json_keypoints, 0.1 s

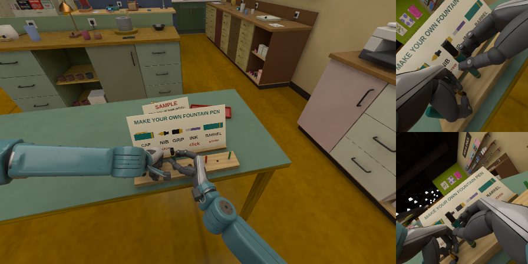R 491 36 82, 52 85 -10, 86 -51 10, 10, tips 17 36 125, 22 62 127, 5 60 129. L 490 97 17, 0 0 -100, -99 16 0, 10, tips 18 -29 107, 18 -65 108, 6 -44 74. Base. Head -6 43. Camera 146 -8 520, 73 -7 -68, -10 -99 0
{"right": {"points": [429.0, -66.2, 93.3, 478.1, 43.6, 80.1, 504.0, 28.2, 83.1], "thumb": [17.1, 35.8, 124.8], "index": [21.6, 62.1, 126.6], "middle": [5.0, 59.9, 128.9]}, "left": {"points": [490.4, 96.7, 136.8, 475.7, 98.9, 16.8, 505.0, 94.2, 16.8], "thumb": [17.7, -29.5, 106.6], "index": [17.7, -64.7, 107.6], "middle": [6.3, -43.6, 74.0]}, "base": [0.0, 0.0, 0.000], "head": [-0.101, 0.751]}

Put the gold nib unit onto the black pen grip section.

{"right": {"points": [429.1, -66.1, 92.4, 482.5, 41.1, 79.6, 499.6, 30.9, 81.6], "thumb": [15.9, 49.8, 119.9], "index": [21.2, 55.6, 125.0], "middle": [4.8, 51.6, 126.0]}, "left": {"points": [490.4, 96.7, 136.3, 476.2, 98.9, 16.3, 504.6, 94.3, 16.3], "thumb": [17.7, -31.8, 106.5], "index": [17.7, -62.3, 107.6], "middle": [6.2, -43.7, 74.7]}}
